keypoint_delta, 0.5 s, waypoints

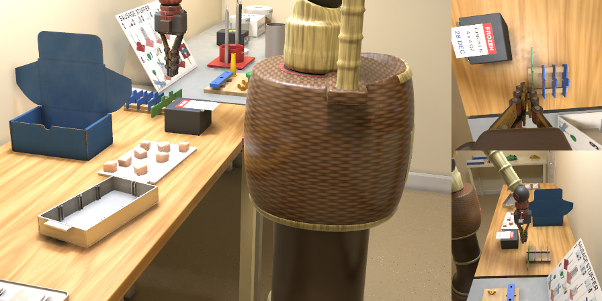R -164 535 2137, 0 100 0, -94 0 33, 1. Camera 673, 0 35 94, 100 -1 0

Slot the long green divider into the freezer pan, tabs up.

R495534545514500496485500505
